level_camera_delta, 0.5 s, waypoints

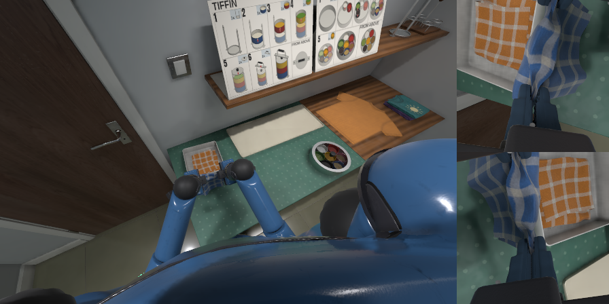R -31 671 335, -35 86 38, -29 -48 83, 5. L -133 671 301, -2 87 50, 29 48 -83, 7. Base. Camera 821, 0 83 56, 100 0 0

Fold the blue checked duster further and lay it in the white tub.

R470532583494502497502 L468532582493501497499 B500500500
